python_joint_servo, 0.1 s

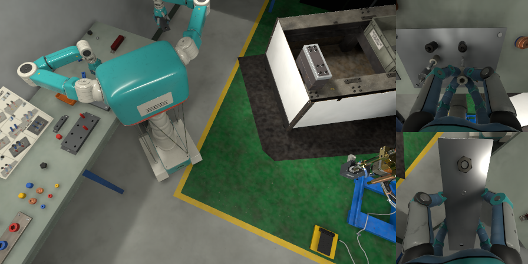R joints 78 64 -69 93 94 -90 2, 496 -301 139, -1 0 -100, 72 70 -1, 53, tips 0 -35 123, 34 0 122, 0 32 122, -31 0 122. L joints 73 64 -66 137 -90 88 80, 311 206 116, -1 -1 -100, 99 -13 -1, 12, tips 0 13 122, 13 0 122, 0 -12 122, -13 0 122. Torso joints 453. Base. Camera -780 80 1298, 36 -17 -92, -46 -89 -1
right.servo_j([1.363, 1.112, -1.211, 1.632, 1.642, -1.563, 0.030])
right.gripper.move(0.053)
right.move_thumb(0.000, -0.035, 0.123)
right.move_index(0.034, 0.000, 0.122)
right.move_middle(0.000, 0.032, 0.122)
right.move_ring(-0.031, 0.000, 0.122)
left.servo_j([1.269, 1.116, -1.155, 2.385, -1.575, 1.540, 1.401])
left.gripper.move(0.012)
left.move_thumb(0.000, 0.013, 0.122)
left.move_index(0.013, 0.000, 0.122)
left.move_middle(0.000, -0.012, 0.122)
left.move_ring(-0.013, 0.000, 0.122)
torso.move(0.453)
base.move(0.000, 0.000, 0.000)

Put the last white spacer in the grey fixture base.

right.servo_j([1.363, 1.113, -1.210, 1.632, 1.643, -1.563, 0.030])
right.gripper.move(0.038)
right.move_thumb(0.000, -0.029, 0.121)
right.move_index(0.028, -0.003, 0.121)
right.move_middle(0.003, 0.030, 0.122)
right.move_ring(-0.030, -0.003, 0.122)
left.servo_j([1.260, 1.108, -1.164, 2.381, -1.593, 1.536, 1.402])
left.gripper.move(0.000)
left.move_thumb(0.000, 0.001, 0.115)
left.move_index(-0.003, 0.000, 0.114)
left.move_middle(0.000, 0.006, 0.112)
left.move_ring(0.003, 0.000, 0.113)
